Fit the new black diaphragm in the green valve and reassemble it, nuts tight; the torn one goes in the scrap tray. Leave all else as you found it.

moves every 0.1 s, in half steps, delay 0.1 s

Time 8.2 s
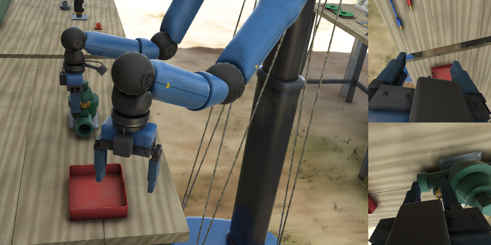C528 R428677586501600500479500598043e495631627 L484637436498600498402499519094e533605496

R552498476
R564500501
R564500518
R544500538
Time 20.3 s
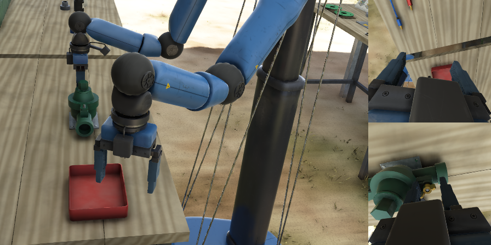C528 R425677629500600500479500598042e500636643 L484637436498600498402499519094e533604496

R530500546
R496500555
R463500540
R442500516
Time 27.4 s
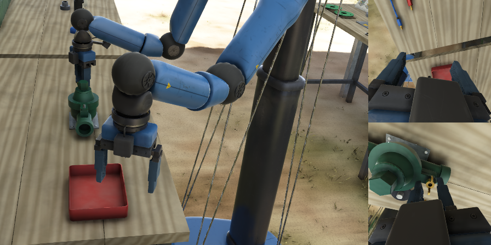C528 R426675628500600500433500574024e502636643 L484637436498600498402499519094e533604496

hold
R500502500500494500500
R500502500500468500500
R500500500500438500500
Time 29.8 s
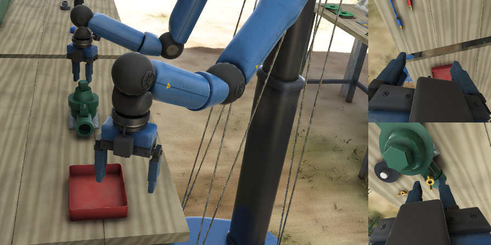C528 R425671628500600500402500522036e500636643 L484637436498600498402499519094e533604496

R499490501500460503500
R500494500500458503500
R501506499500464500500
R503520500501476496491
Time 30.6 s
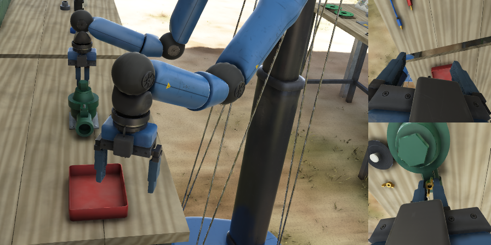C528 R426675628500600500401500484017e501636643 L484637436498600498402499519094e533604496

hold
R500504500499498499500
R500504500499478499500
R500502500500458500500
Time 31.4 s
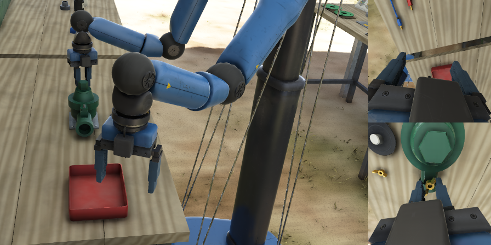C528 R426675628500600500411500455026e501636643 L484637436498600498402499519094e533604496

R499490501501456501500
R497482506501478501500
R496474507
R494470511
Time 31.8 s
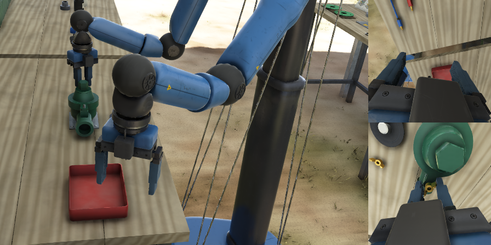C528 R426674626501600499426501433028e501636642 L485637435498600498402499519094e533604496

hold
R500494506
hold
hold
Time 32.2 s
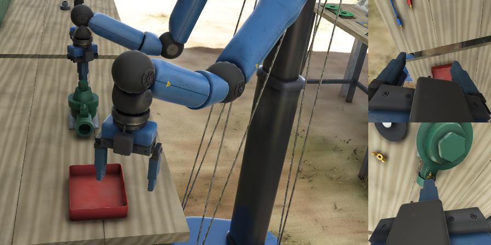C528 R426671629500600500427500432000e500636643 L484636437498600497402499520094e533604496

R500500497500500500536
hold
hold
hold
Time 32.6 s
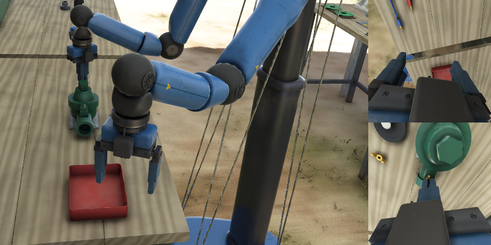C528 R426671628500600500427500431010e500636643 L484637435498600498402499519094e533604496

hold
hold
hold
hold
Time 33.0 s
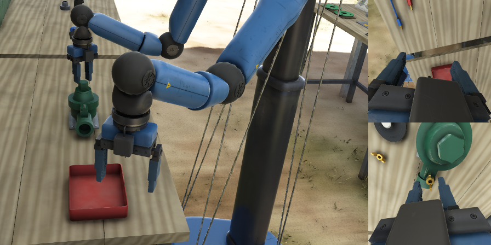C528 R426671628500600500427500431036e500636643 L484637436498600498402499519094e533604496

hold
hold
hold
hold
hold
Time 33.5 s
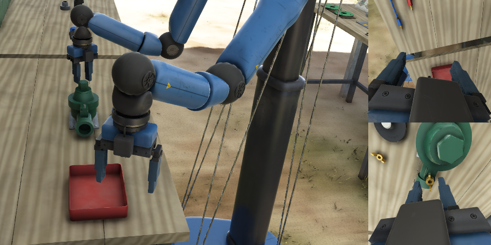C528 R426671628500600500427500431036e500636643 L484637436498600498402499519094e533604496

R501498501
hold
hold
R499498501500508500500
R499496501500546500500
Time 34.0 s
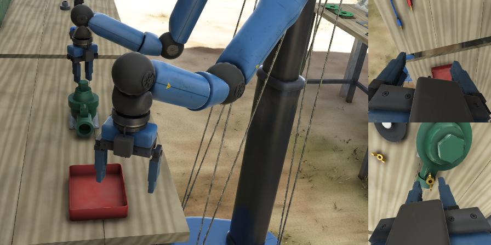C528 R426671628500600500427500432036e501636643 L484637436498600498402499519094e533604496

R500496500500588503500
R500496500500606503500
R500496500500608500500
R500498500499608499500
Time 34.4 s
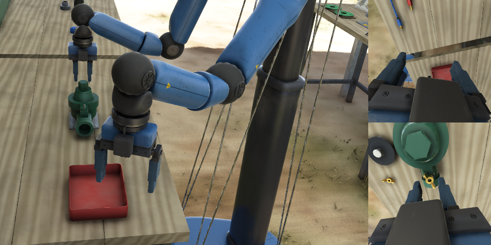C528 R425670628499600500400499490036e501636643 L484637436498600498402499519094e533604496

R501500499497610500500
R500500500499610501500
R500500500499608499500
R500500500499608499500
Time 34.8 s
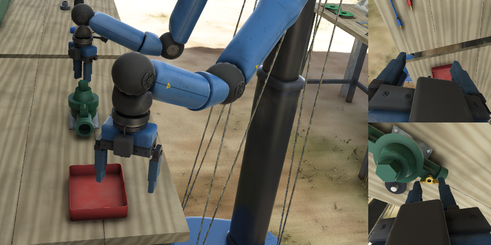C528 R425670628499600500426499567036e501636643 L484637436498600498402499519094e533604496

R501502501500610497500
R500502500500610497500
R500502500500608500500
R500502500500608500500
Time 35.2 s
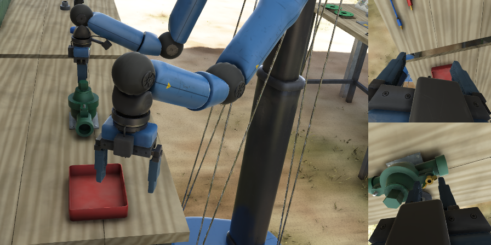C528 R425670628500600500500500600036e500636643 L484637436498600498402499519094e533604496

R501502499500602500500
R500510500500564500500
R501520501500522500491
R501524501
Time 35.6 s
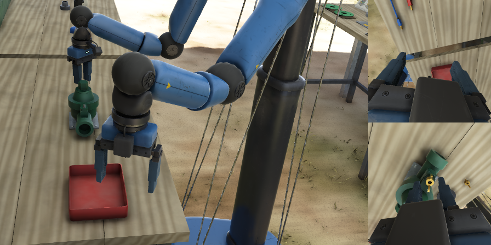C528 R425672628500600500556500583036e500636643 L484637436498600498402499519094e533604496

R500520500500500500464
R500512500
hold
hold
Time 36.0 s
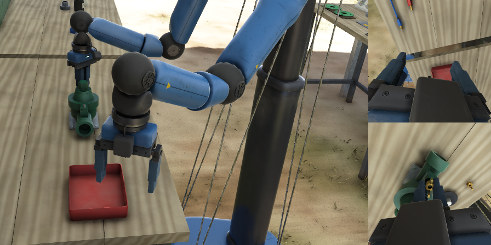C528 R425676628500600500556500583016e501636643 L484637436498600498402499519094e533604496

R500500500500494500500
R500498500500466500500
R500496500500436500500
R500496500500416500500
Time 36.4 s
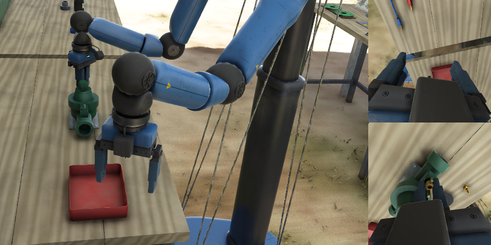C528 R425676628500600500547500588016e501636643 L484637436498600498402499519094e533604496

R500498500500406500500
R501498501500402500500
R501498501500402500500
R500498500500402500500
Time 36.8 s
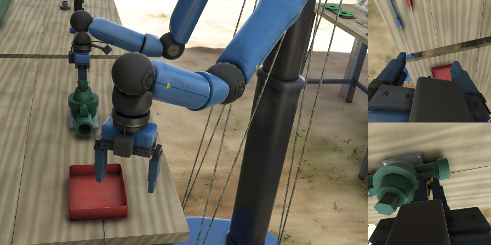C528 R425675628500600500470500596016e501636643 L484637436498600498402499519094e533604496

R500498500500402500500
R500498500500402500500
R501498501500402500500
R501498501500404500500
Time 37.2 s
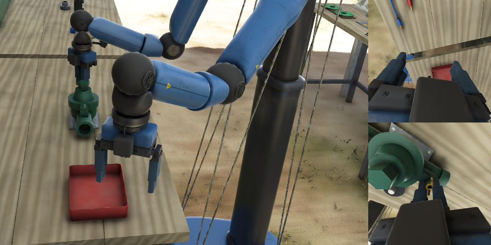C528 R425675628500600500413500550016e501636643 L484637436498600498402499519094e533604496

R501500501500402500500
R500500500500402500500
R500498500500402500500
R500498500500402500500
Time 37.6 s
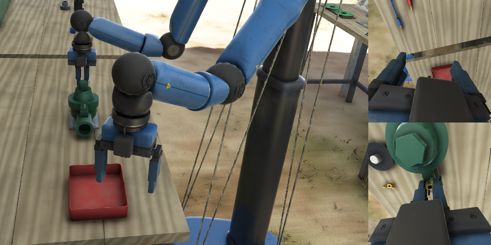C528 R425675628500600500402500478016e501636643 L484637436498600498402499519094e533604496

R500498500500402500500
R500498500500402500500
R500498503500402500500
R500498503499404501500
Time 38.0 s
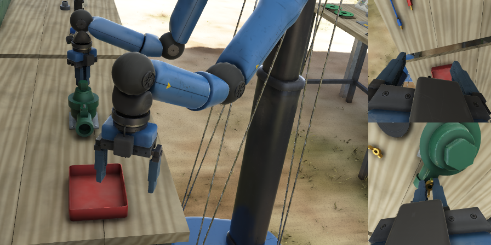C528 R425675628501600500436500423016e501636643 L484637436498600498402499519094e533604496

R499498501499410501500
R500500500501444501500
R500500500501480501500
R500500500500496500500
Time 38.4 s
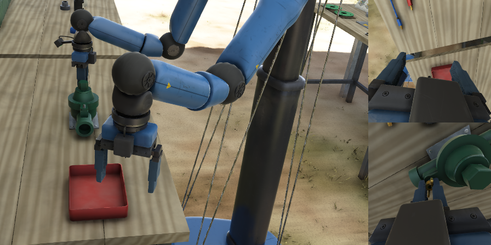C528 R425675628500600500493500400016e501636643 L484637436498600498402499519094e533604496

hold
R500498500
R500492500500496500500
R500486500500490500500
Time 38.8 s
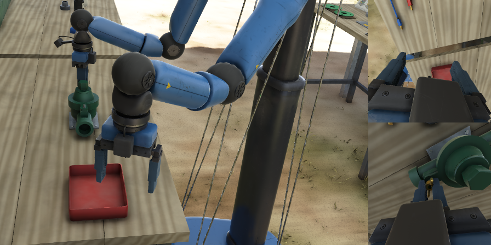C528 R425675628500600500493500400016e501636643 L484637436498600498402499519094e533604496

R500480500500488500500
R501478501500492500500
R501484501500496500500
R500494500
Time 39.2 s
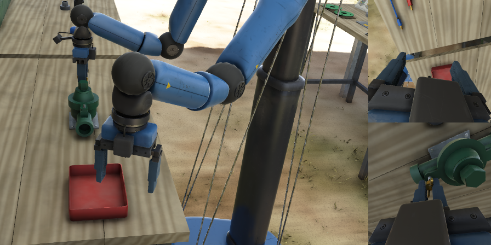C528 R425670628500600500501500400016e500636643 L484637436498600498402499519094e533604496

hold
hold
R496500504500520500500
R490502510500542500500
R485504513500558500500
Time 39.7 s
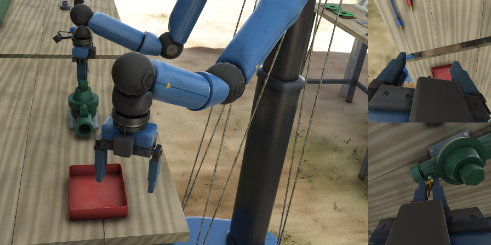C528 R425670628500600500495500400016e500636643 L484637436498600498402499519094e533604496

R483506514500568500500
R483508514500572500500
R483510514500572500500
R483510514500572500500
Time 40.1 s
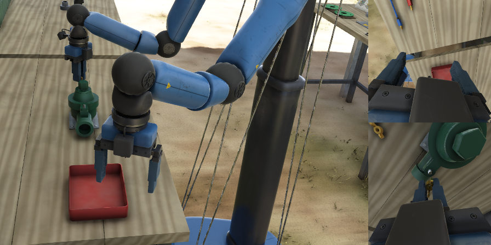C528 R421672631500600500448500414016e497635643 L484637436498600498402499519094e533604496

R482510516501572501500
R482510516501572501500
R485512516500572500500
R483514514499570501500
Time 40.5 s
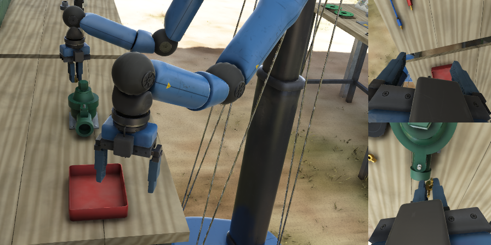C528 R418674634500600501414500448016e495634644 L484637436498600498402499519094e533604496

R483516514499570501500
R483518514500572500500
R483518514500572500500
R482518516500572500500
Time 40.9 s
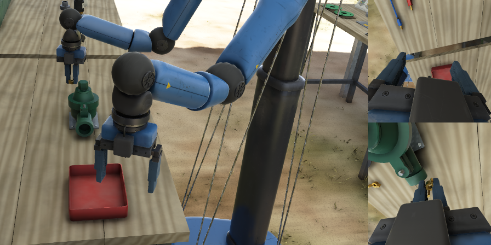C528 R414678638500600500400500507016e492633645 L484637436498600498402499519094e533604496

R482520516500572500500
R483526514500572500500
R485530516500572500500
R483536514501572501500
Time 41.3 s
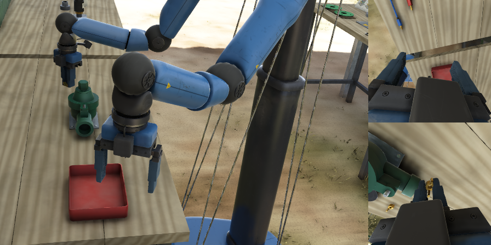C528 R410682641500600500415500553016e489631646 L484637436498600498402499519094e533604496

R483540514501570501500
R486546514500568500500
R486546514499560501500
R490542507499538501500
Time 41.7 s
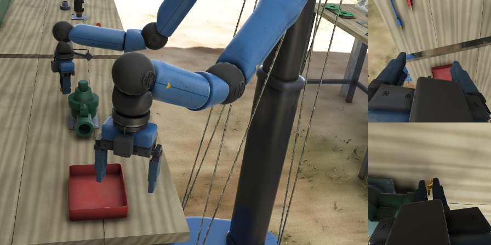C528 R406691644500600500455500589016e485629647 L484637436498600498402499519094e533604496

R497534503500518500520
R499518501
hold
hold
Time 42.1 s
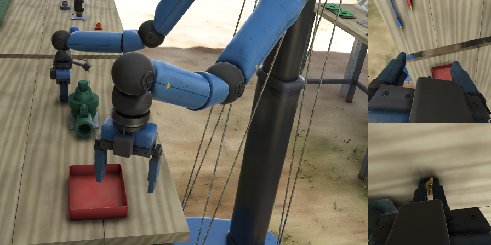C528 R404700645500600500479500598023e483628647 L484637436498600498402499519094e533604496

hold
hold
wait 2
R506480494500500500520
R511458486500500503500
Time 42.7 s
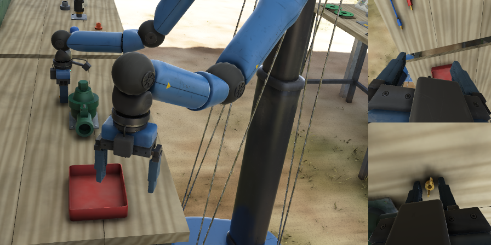C528 R404700645500600500478500598036e483628647 L484637436498600498402499519094e533604496

R515436476499500504500
R522422469499500504500
R527416462499500507500
R534420455499500507500
